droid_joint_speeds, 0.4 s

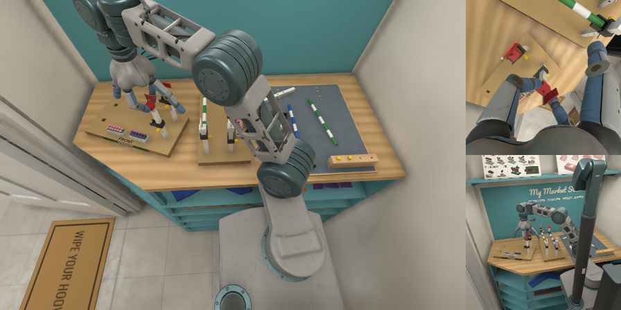R joints -7 -51 29 62 3 89 -106, 470 391 211, 0 0 -100, -94 33 0, 17, tips 0 -18 158, 107 0 151, 0 18 158, -107 0 150. Torso joints 577. Base. Camera 7 160 673, 50 -3 -87, -5 -100 0

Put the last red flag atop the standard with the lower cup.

[0.05, -0.04, -0.01, 0.08, -0.06, -0.07, 0.05, 0.99, 0.000, 0.000, 0.000, 0.000, 0.000, 0.000, 0.000, 0.000, 0.000, 0.000, 0.000, 0.000, 0.000, 0.000, 0.000, 0.000]
